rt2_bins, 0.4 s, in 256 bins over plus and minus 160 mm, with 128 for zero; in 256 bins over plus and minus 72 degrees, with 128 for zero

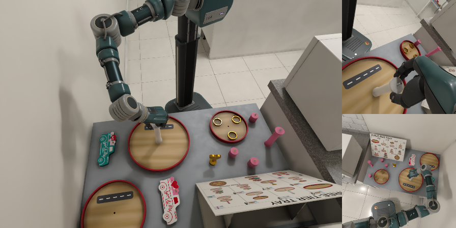R 396 -473 928, 0 -1 -100, 2 100 -1, 32, tips 14 19 124, 24 66 126, 6 67 125, -10 41 60, -22 41 54. Base. Camera 791 -611 1579, -51 27 -81, 50 87 -3

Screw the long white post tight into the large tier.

0 129 127 128 129 128 51 209 128 128 128 128 128 128 128 127 128 128 128 127 128 128 128 128 128 128
